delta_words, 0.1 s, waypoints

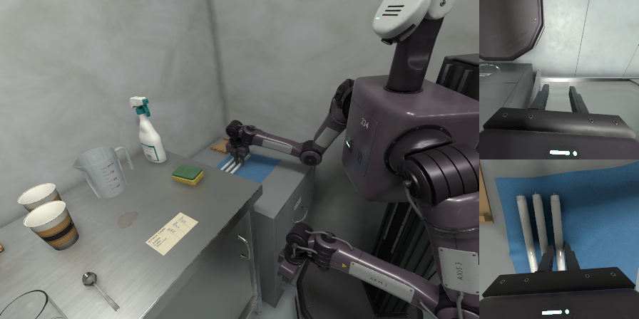R -61 669 1010, 2 99 13, 85 5 -53, 21. L 89 781 437, -17 98 -6, -58 -15 -80, 40. Base. Camera 1401, -5 54 84, 100 9 0

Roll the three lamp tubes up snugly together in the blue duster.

R left 5 up 27 away 14 tipaway 1 tipleft 1 open 4 L up 1 tipaway 0 B500500500
